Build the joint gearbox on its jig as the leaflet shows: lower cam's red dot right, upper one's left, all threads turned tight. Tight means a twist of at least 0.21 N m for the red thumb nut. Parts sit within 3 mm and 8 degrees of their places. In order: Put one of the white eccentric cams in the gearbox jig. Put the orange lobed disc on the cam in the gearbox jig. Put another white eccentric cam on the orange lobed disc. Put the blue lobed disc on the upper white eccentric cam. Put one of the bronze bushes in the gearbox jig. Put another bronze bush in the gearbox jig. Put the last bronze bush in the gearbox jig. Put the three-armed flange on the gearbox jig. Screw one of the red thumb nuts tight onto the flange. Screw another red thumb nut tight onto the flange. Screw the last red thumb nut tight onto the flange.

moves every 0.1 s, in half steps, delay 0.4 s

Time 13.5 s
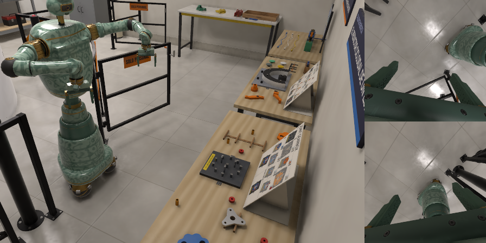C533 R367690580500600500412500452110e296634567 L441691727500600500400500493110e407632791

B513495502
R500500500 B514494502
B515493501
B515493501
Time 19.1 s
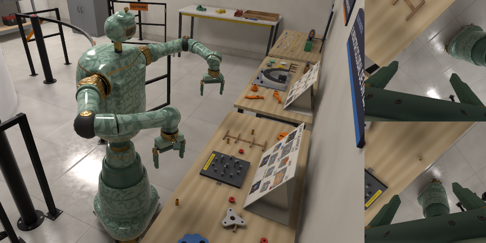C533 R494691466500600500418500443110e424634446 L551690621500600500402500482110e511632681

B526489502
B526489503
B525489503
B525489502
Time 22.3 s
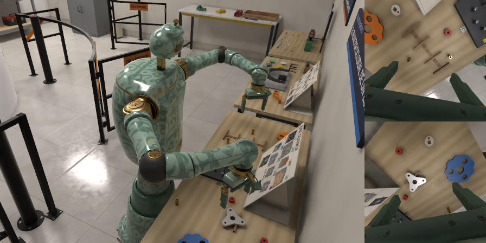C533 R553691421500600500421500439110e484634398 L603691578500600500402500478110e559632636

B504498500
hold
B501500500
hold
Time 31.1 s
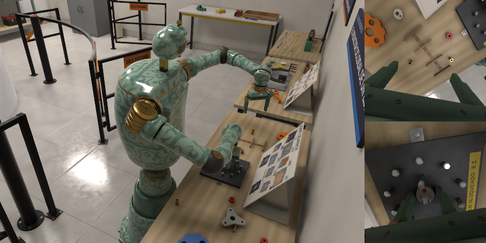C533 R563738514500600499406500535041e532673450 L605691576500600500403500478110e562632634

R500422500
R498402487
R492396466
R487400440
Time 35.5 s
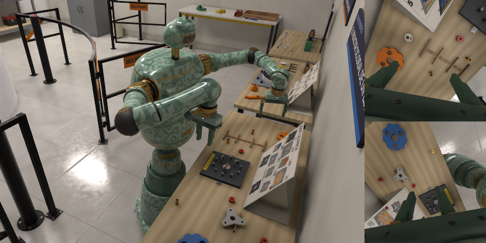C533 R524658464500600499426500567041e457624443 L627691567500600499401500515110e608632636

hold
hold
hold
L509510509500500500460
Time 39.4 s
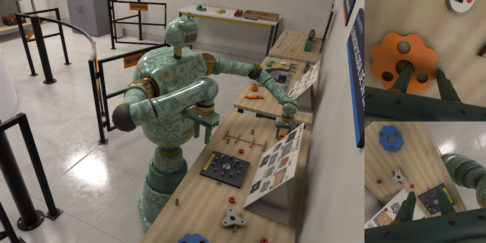C533 R523659465500600500427500568041e456624447 L657742587500600500402500519050e611654632

L499488502
L499472502
L497448501
L495428497500498500500
L474416485500490500500
L449418469500480500500
L424448456500468500500
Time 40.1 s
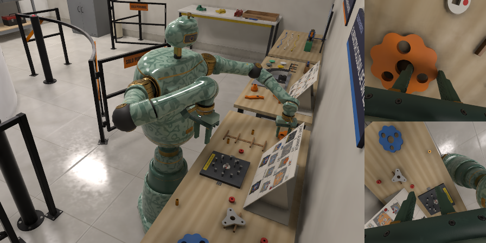C533 R523659465500600500427500568041e456624447 L657736587500600500402500519050e611651634

L407482444500458500500
L400496438499456502500e504498489
L398500437499456502500
L397500438500456500500
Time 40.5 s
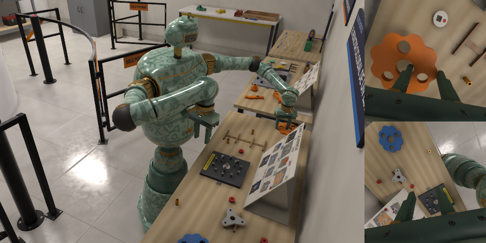C533 R523659465500600500427500568041e456624447 L646721581501600500400501503050e610645640

L397502438500456500500
L402502434499456502500
L404502431499456502500
L406500427500456500500
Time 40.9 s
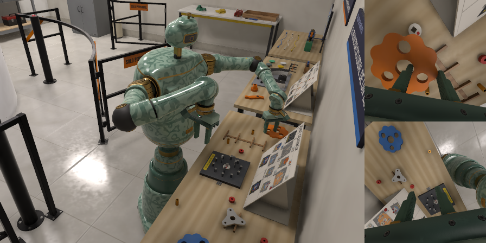C533 R523659465500600500427500568041e456624447 L624720567501600500405501469050e611645635

L410500423500456500500
L415500418498456499500
L419502416498456499500
L421502411500454500500
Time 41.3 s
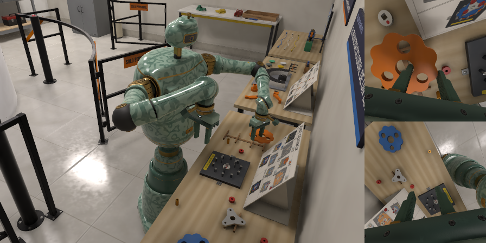C533 R523659465500600499427500568041e456624447 L603721552500600501421500439050e613650622

L428500407500454500500
L432500405498456499500
L435500402498458499500
L440500407498460499500
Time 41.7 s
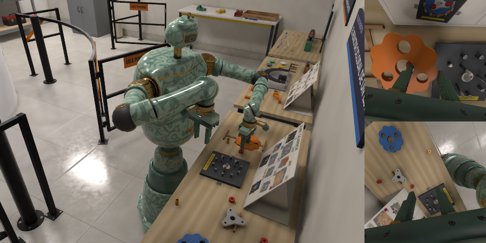C533 R523659465500600499427500568041e456624447 L584721533500600501446501416050e610656599

L446500415497462501500
L461500437498472499500
L476498461498482499500
L491498483
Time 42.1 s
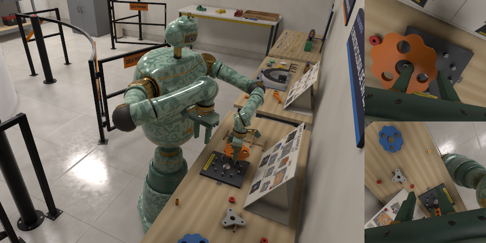C533 R523659465500600499427500568041e456624447 L569722512500600501477501403050e600661577

L499498497
hold
hold
hold
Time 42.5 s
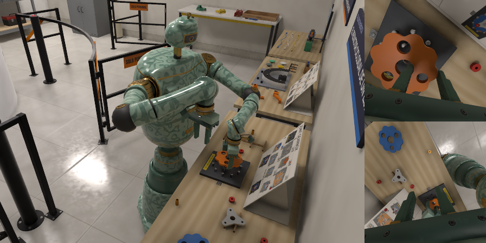C533 R523659465500600499427500568041e456624447 L563722502500600500492500400050e593662568

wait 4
L496512507502500501500
L493526512502502501500
L497540510
L500548504
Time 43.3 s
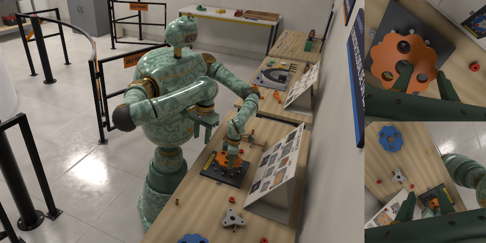C533 R523659465500600500427500568041e456624447 L563722502500600500492500400050e594662568

L499542502
L497528501
L499512502
L500502500
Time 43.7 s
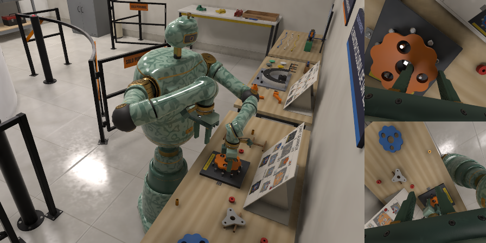C533 R523659465500600500427500568041e456624447 L563731504500600500491500400050e592667569

hold
hold
L499500502501502503500
L499502502
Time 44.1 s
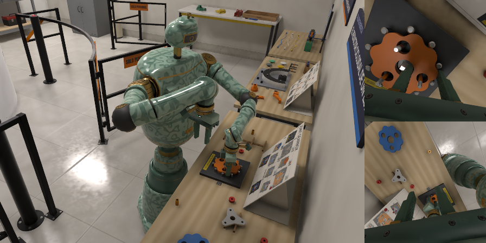C533 R523659465500600500427500568041e456624447 L563735504500600500491500400050e591669570

L499506502499500502500
L499508502499500502500
hold
L499506502
hold
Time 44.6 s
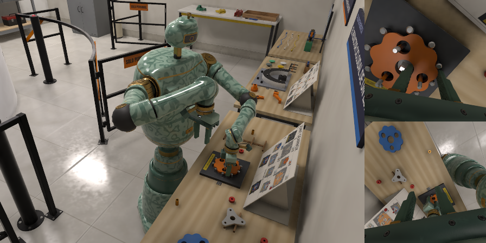C533 R523659465500600500427500568041e456624447 L563735504498600500490500400050e591670570

hold
L499500502
L499494502
L499492502
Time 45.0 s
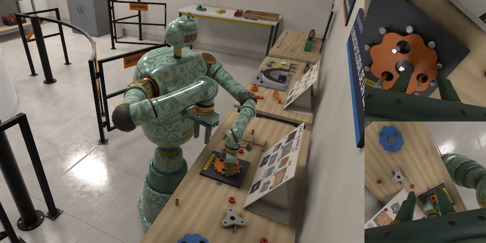C533 R523659465500600500427500568041e456624447 L562735504497600501490500401050e591670570

hold
hold
L500498500
hold
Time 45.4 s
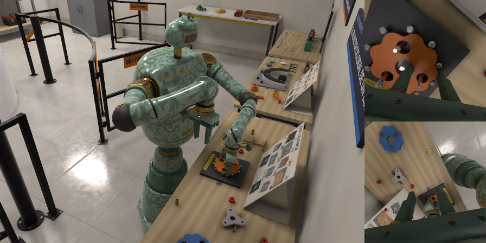C533 R523659465500600500427500568041e456624447 L562735504498600500490500400050e592670570

L500502500
L500506500
L500508500502498501500
L500506500
L500506500498500499500
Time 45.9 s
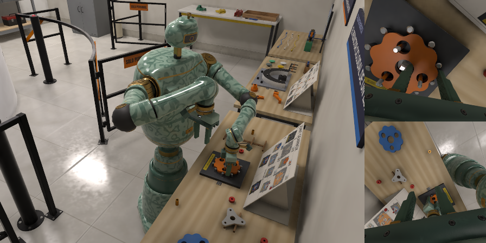C533 R523659465500600500427500568041e456624447 L562735504498600500490500400050e592670570

hold
hold
L500498500
L499492502
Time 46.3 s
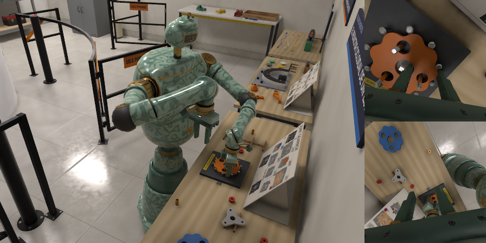C533 R523659465500600499427500568041e456624447 L563736504497600501491501400050e591670570

L499492502
hold
hold
hold
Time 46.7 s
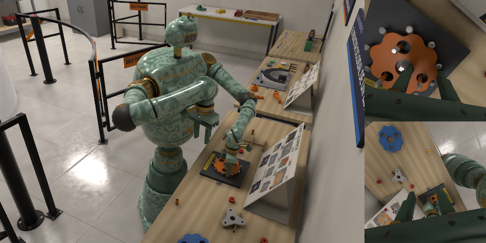C533 R523659465500600500427500568041e456624447 L562735504497600500490500400050e592670570

L500502500
L500504500501500498500
L499506502
L499506502
hold
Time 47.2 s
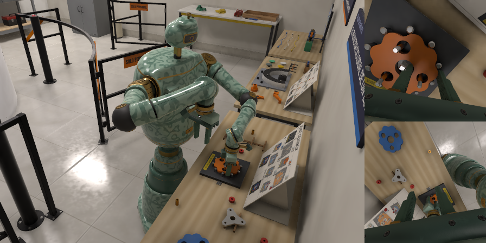C533 R523659465500600500427500568041e456624447 L563735504497600500491500400050e592670570

L500504500498500499500
hold
hold
L500498500
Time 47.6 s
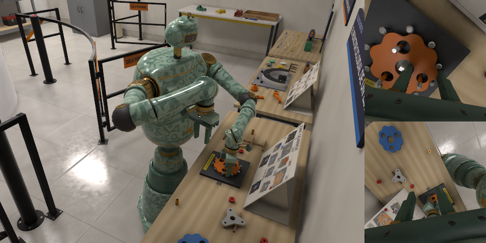C533 R523659465500600500427500568041e456624447 L562736504498600501491501400050e591670569

L499492502
L499492502
hold
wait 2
L498500499
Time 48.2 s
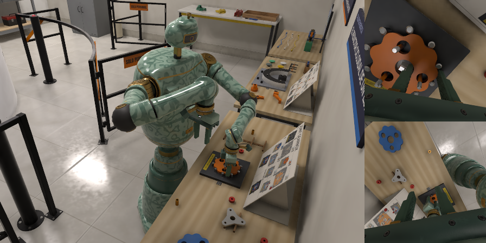C533 R523659465500600500427500568041e456624447 L562735504498600500490500400050e592670570

L498504499
L500506500
L500506500
hold
hold
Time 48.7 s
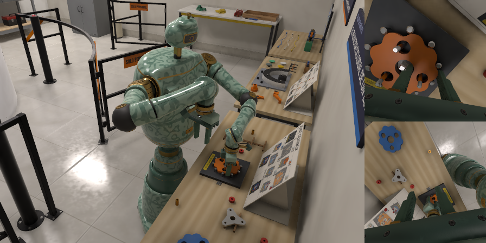C533 R523659465500600500427500568041e456624447 L562735504498600500491500400050e591670570

hold
L500500500500500500510
L500500500500500500504
hold
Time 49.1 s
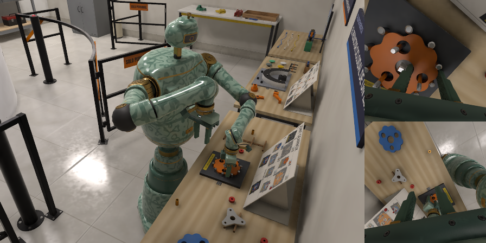C533 R523659465500600500427500568041e456624447 L562736504498600500490500400050e591670570

hold
L499498502
hold
hold
